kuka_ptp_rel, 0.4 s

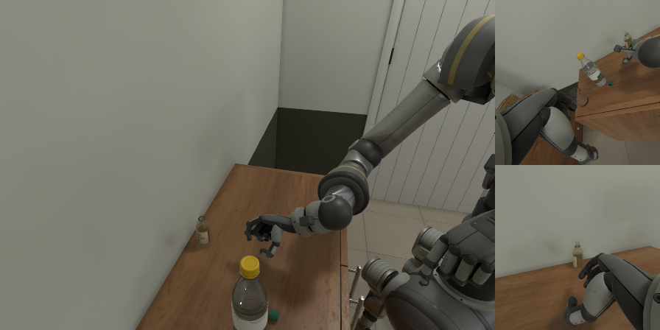R joints 37 22 -38 86 156 78 -50, 686 -238 73, 72 4 -69, 16 -98 10, 21, tips 13 15 90, 14 62 92, 5 36 62, -8 34 56, -18 32 50. L joints 92 43 -86 121 52 -76 66, 545 70 237, 0 0 -100, -97 26 0, 48, tips 12 2 104, 13 -81 104, 5 -37 63, -8 -34 56, -18 -32 50. Torso joints 258. Camera 922 158 581, -42 -74 -52, -87 49 -1

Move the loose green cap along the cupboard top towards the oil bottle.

R: PTP_REL {A1 2.24, A2 -11.07, A3 6.28, A4 -6.02, A5 1.70, A6 1.81, A7 -20.74}
R: GRIP(20.2)
R: SET_thumb({thumb_x 0.9, thumb_y 3.8, thumb_z 0.2})
R: SET_index({index_x 0.2, index_y -1.6, index_z 0.1})
L: PTP_REL {A1 -0.04, A2 -0.02, A3 -0.03, A4 -0.06, A5 -0.02, A6 0.04, A7 -0.02}
